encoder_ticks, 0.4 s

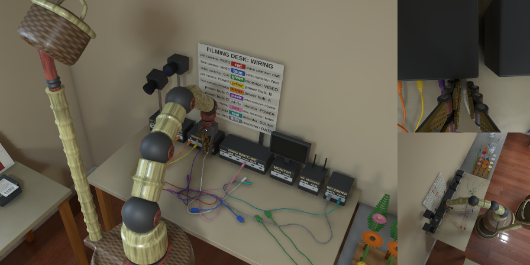R joints -12 44 21 66 0 49 12, 733 150 916, -1 0 -100, 0 -100 0, 11. Torso joints 296. Base. Camera -595 -626 2271, 66 41 -63, 52 -85 -1
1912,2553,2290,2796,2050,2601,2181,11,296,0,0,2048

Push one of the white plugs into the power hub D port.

1915,2580,2276,2765,2050,2617,2179,0,296,0,0,2048
